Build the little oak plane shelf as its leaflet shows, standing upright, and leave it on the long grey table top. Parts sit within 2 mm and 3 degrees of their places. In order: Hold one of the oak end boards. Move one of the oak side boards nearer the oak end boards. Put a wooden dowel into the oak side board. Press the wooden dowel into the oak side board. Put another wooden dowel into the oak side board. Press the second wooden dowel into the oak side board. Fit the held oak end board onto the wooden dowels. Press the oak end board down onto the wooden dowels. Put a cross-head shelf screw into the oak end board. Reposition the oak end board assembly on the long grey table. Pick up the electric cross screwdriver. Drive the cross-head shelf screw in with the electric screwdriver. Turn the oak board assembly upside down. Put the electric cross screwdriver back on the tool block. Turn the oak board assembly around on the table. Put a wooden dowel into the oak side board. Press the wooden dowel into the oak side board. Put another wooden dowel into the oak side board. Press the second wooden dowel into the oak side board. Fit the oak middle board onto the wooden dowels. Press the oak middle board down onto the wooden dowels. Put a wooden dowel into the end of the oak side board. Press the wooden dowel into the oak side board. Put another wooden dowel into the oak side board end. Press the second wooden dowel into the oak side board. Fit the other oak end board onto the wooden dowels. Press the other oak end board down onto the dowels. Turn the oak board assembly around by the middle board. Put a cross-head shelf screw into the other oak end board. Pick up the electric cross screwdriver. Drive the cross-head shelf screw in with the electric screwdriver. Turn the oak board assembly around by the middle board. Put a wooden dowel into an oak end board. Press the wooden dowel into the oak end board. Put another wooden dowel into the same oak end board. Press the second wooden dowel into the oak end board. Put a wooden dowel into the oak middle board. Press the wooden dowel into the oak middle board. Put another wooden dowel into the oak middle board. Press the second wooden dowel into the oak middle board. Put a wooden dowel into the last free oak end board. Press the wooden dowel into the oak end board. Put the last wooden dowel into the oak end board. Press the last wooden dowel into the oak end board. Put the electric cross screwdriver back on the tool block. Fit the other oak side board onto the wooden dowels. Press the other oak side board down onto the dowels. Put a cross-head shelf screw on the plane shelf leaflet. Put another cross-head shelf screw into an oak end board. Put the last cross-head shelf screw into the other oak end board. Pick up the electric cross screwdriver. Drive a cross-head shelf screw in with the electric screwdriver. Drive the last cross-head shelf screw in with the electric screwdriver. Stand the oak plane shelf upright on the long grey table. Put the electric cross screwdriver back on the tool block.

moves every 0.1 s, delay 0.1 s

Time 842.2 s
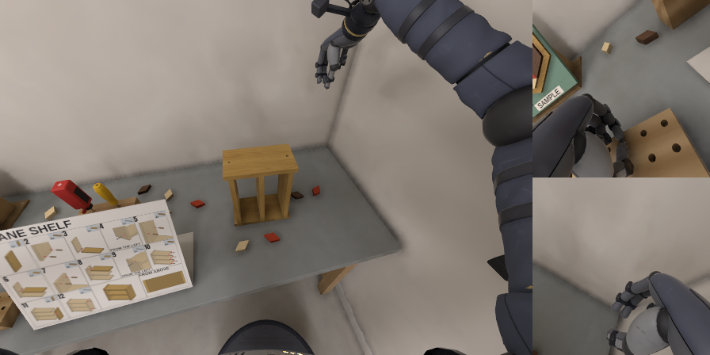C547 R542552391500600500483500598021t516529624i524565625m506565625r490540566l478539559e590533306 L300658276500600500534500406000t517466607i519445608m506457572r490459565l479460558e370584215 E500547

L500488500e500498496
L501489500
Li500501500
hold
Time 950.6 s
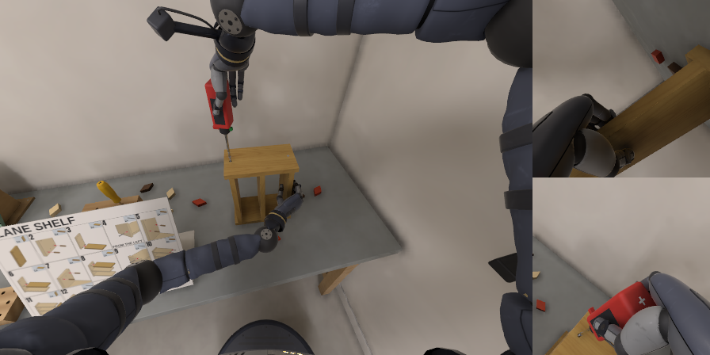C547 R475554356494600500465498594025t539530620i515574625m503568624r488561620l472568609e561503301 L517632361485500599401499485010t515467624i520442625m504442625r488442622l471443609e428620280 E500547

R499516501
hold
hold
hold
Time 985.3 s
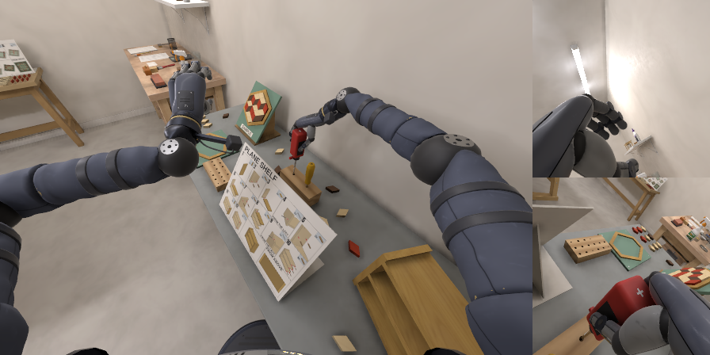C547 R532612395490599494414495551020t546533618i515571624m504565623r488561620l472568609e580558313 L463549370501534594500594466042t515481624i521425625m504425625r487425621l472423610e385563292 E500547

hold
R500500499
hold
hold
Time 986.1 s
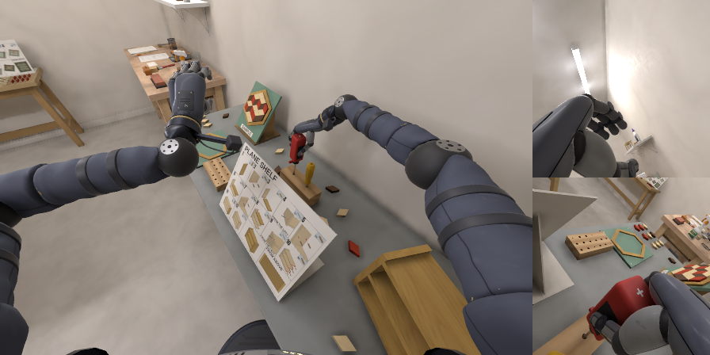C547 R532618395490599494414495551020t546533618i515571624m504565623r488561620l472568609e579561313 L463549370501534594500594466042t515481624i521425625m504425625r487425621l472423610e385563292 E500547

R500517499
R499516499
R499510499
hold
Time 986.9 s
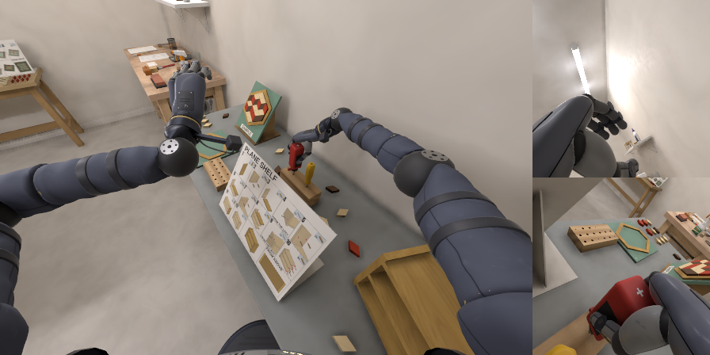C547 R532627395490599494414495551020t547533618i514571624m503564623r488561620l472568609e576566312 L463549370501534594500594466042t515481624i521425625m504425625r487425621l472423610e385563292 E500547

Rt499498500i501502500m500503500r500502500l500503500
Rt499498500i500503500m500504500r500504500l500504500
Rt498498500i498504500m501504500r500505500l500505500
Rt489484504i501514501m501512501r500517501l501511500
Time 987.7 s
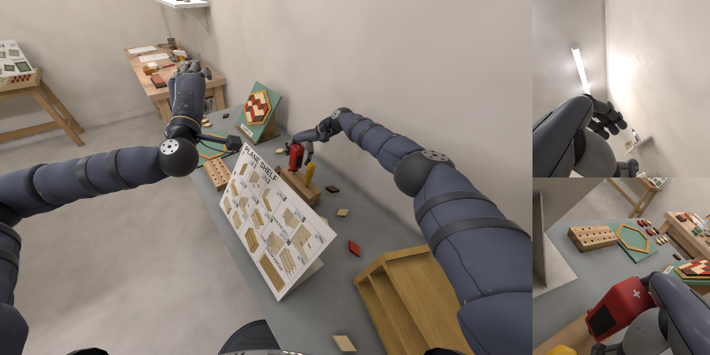C547 R532626395490599494414494551073t524503624i518595625m504588625r488587622l473589609e576566313 L463549370501534594500594466042t515481624i521425625m504425625r487425621l472423610e385563292 E500547

Rt494500500i503495500l500502500
Ri502497500l500502500
Rt498500500
hold
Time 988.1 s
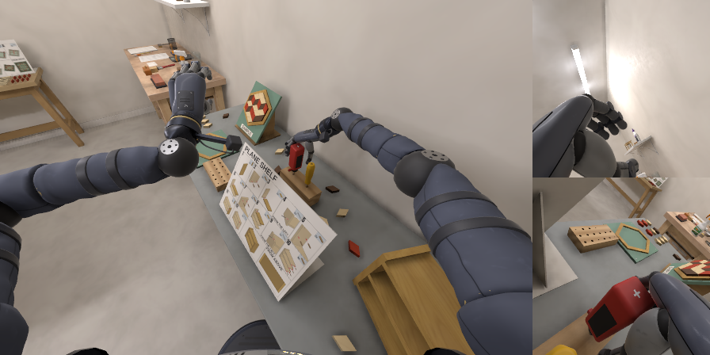C547 R532627395490599494414495551073t516503624i521591625m504590625r488591622l473592608e576566313 L463549370501534594500594466042t515481624i521425625m504425625r487425621l472423610e385563292 E500547

Rt499500500
hold
R500497500
R500485500
R501471500
R500463500e509477500
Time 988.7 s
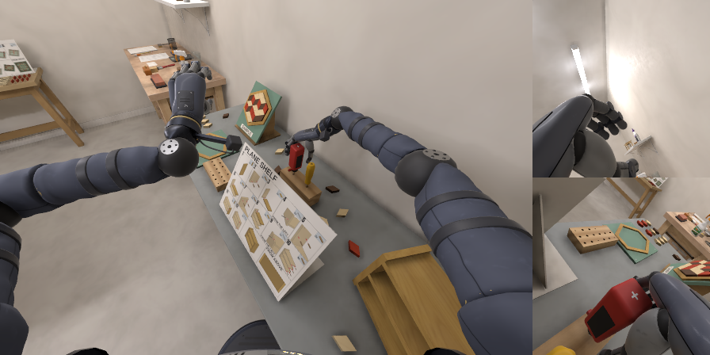C547 R532624395490599494414495551073t515503624i521591625m504590625r488591622l473591609e577565312 L463549370501534594500594466042t515481624i521425625m504425625r487425621l472423610e385563292 E500547

R500460499
R501459498500501500500
R502459496500503500500
R506458490500507498500
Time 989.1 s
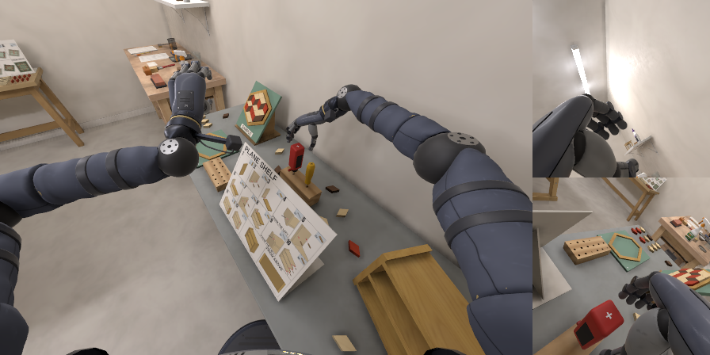C547 R532607395490599495415494552073t515503624i521591625m504590625r488591622l473591609e581555312 L463549370501534594500594466042t515481624i521425625m504425625r487425621l472423610e386563292 E500547

R509457482501511497500e535466485
R511457477501514497500e537461478
R512457476501515497500
R511457477501515496500
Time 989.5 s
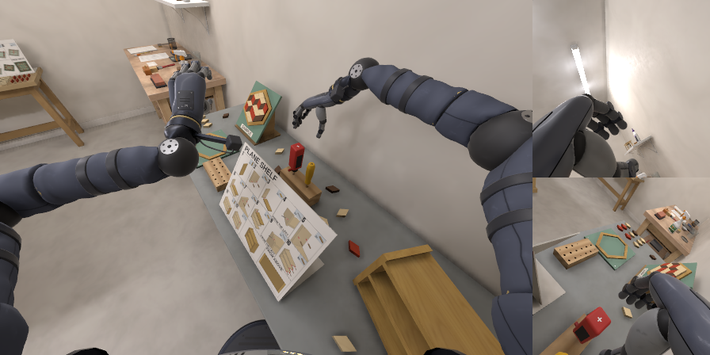C547 R536588388494600497424497564073t515503624i521591625m504590625r488591622l473591609e595541305 L463549370501534594500594466042t515481624i521425625m504425625r487425621l472423610e385563292 E500547

R510459478501514496500
R509464481500512497500
R508471485500510498500e507476485
R505484491500506498500e503484491
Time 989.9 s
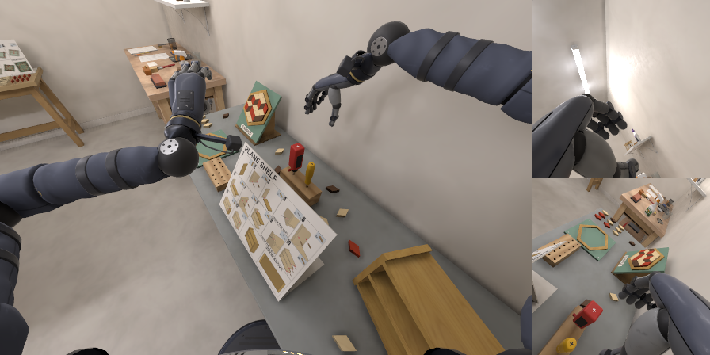C547 R541570379498600500439499579073t515503624i521591625m504590625r488591622l473591609e604528296 L463549370501534594500594466042t515481624i521425625m504425625r487425621l472423610e385563292 E500547

hold
hold
hold
hold
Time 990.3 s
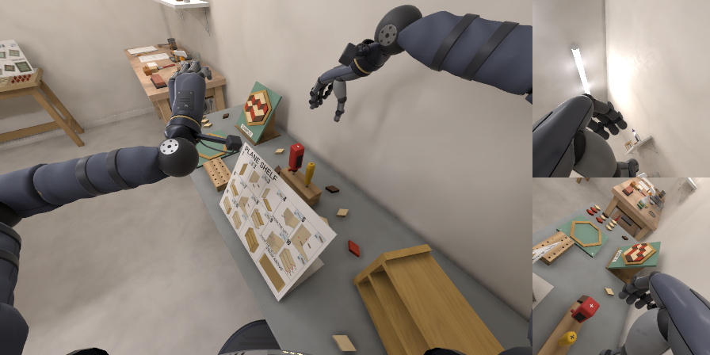C547 R542566377500600500443500582073t515503624i521591625m504590625r488591622l473591609e605524294 L463549370501534594500594466042t515481624i521425625m504425625r487425621l472423610e385563292 E500547

hold
hold
hold
hold
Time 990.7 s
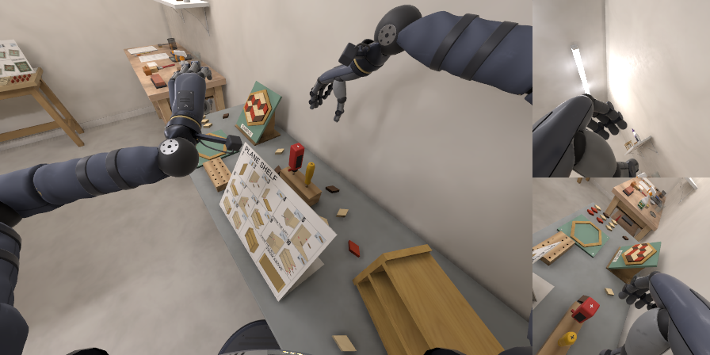C547 R542566377500600500443500582073t515503624i521591625m504590625r488591622l473591609e605524294 L463549370501534594500594466042t515481624i521425625m504425625r487425621l472423610e385563292 E500547

hold
hold
hold
hold
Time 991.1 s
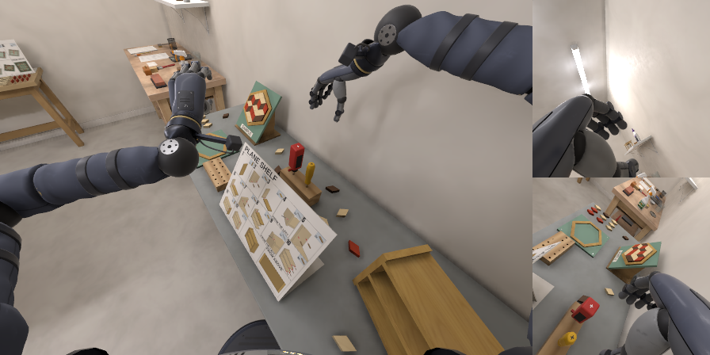C547 R542566377500600500443500582073t515503624i521591625m504590625r488591622l473591609e605524294 L463549370501534594500594466042t515481624i521425625m504425625r487425621l472423610e385563292 E500547

hold
hold
hold
hold
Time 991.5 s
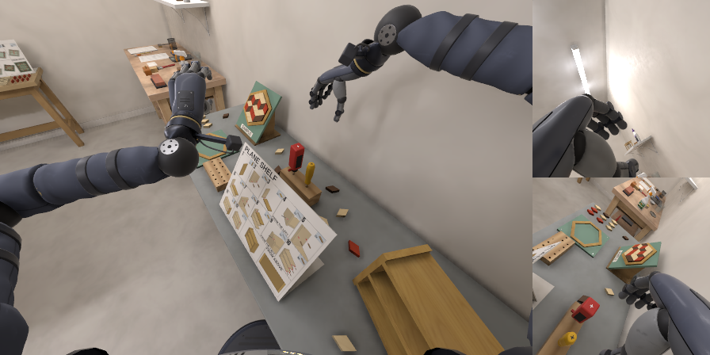C547 R542566377500600500443500582073t515503624i521591625m504590625r488591622l473591609e605524294 L463549370501534594500594466042t515481624i521425625m504425625r487425621l472423610e385563292 E500547

done
